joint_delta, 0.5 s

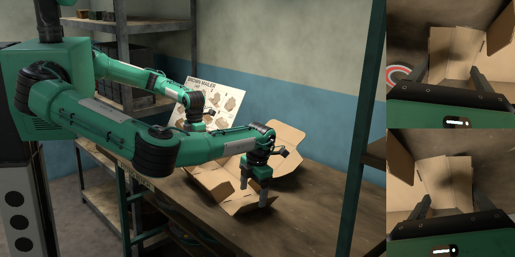R joints 73 36 -84 74 83 -81 15, 684 -236 63, -4 9 -100, 38 -92 -10, 91. L joints 61 38 -77 108 68 -85 88, 533 131 64, 3 -10 -99, 37 -93 10, 91. Torso joints 706. Base. Camera 431 -1245 669, 6 94 -35, 100 -7 -1

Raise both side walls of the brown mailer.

R519498535550573473542459 L524462546497526516512459 B500500500
